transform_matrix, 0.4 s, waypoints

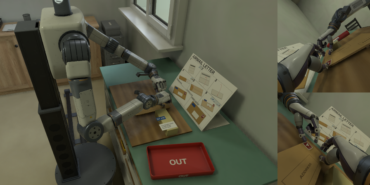R 542 -133 50, 47 18 -87, 81 30 50, 20, tips 15 29 124, 24 64 126, 7 64 126, -10 40 66, -21 39 59. L 539 -53 52, 1 -67 -74, -1 74 -67, 18, tips 15 -29 124, 21 -81 125, 7 -44 74, -10 -40 66, -23 -38 59. Base. Camera 58 -1005 854, 27 76 -60, 95 -32 2
right matrix: -0.348 0.812 0.469 0.542 0.937 0.301 0.176 -0.133 0.002 0.500 -0.866 0.050; gripper: 0.020; thumb: 0.015 0.029 0.124; index: 0.024 0.064 0.126; middle: 0.007 0.064 0.126; ring: -0.010 0.040 0.066; little: -0.021 0.039 0.059
left matrix: -1.000 -0.012 0.013 0.539 -0.018 0.743 -0.669 -0.053 -0.002 -0.669 -0.743 0.052; gripper: 0.018; thumb: 0.015 -0.029 0.124; index: 0.021 -0.081 0.125; middle: 0.007 -0.044 0.074; ring: -0.010 -0.040 0.066; little: -0.023 -0.038 0.059
base: 0.000 0.000 0.000

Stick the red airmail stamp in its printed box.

right matrix: -0.348 0.815 0.464 0.541 0.937 0.301 0.174 -0.133 0.002 0.496 -0.869 0.045; gripper: 0.028; thumb: 0.015 0.021 0.125; little: -0.020 0.039 0.059
left matrix: -1.000 -0.012 0.013 0.539 -0.018 0.743 -0.669 -0.056 -0.002 -0.669 -0.743 0.051
